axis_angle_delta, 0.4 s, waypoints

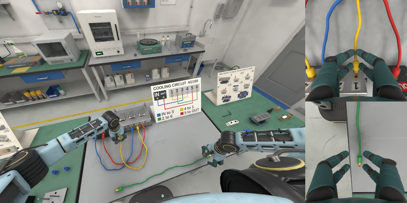R 218 -393 60, 0 0 -100, 100 1 0, 32, tips 19 -24 131, 19 24 131, -19 24 131, -19 -24 131. L 482 104 57, 0 0 -100, 0 100 0, 1, tips 19 7 132, 19 -10 131, -19 -13 130, -19 13 130. Base. Camera 131 -24 715, 67 -19 -71, -27 -96 0

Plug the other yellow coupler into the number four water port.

right position: 0.1 0.0 0.0; gripper: 3.2; thumb: 0.0 0.0 0.0; index: 0.0 0.1 0.0; middle: 0.0 0.0 0.0; ring: 0.0 0.1 0.0
left position: 1.5 0.2 0.0; rotation: 0.06 0.06 -1.00 1.0; gripper: 0.0; thumb: 0.0 -2.8 -1.9; index: 0.0 3.9 -2.9; middle: 0.0 3.6 -2.5; ring: 0.0 -3.6 -2.4
base: 0.0 0.0 0.0
